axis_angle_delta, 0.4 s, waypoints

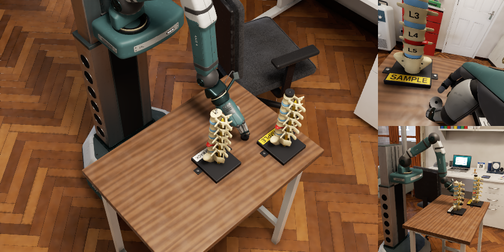R 565 98 810, 17 40 -90, 92 -39 0, 23, tips 15 21 125, 16 73 125, 6 43 74. Base. Camera 1252 -777 2183, -47 42 -78, 66 75 0

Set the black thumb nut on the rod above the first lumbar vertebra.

position: 0.9 -0.5 -1.4; rotation: -0.14 -0.02 -0.99 0.6; gripper: 2.3; thumb: 0.0 0.0 0.0; index: 0.0 0.0 0.0; middle: 0.0 0.0 0.0
base: 0.0 0.0 0.0
